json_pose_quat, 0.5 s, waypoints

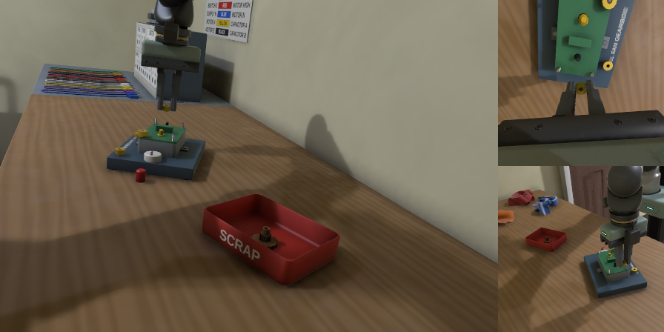R 631 404 98, 0 0 -100, -99 17 1, 16. Camera 449 -385 256, 42 85 -32, 91 -40 14
{"arm": {"position": [0.631, 0.404, 0.098], "rotation": [0.002, 0.645, -0.765, -0.002], "gripper": 0.016}}

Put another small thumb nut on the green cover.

{"arm": {"position": [0.658, 0.383, 0.092], "rotation": [0.001, 0.959, -0.282, 0.002], "gripper": 0.000}}
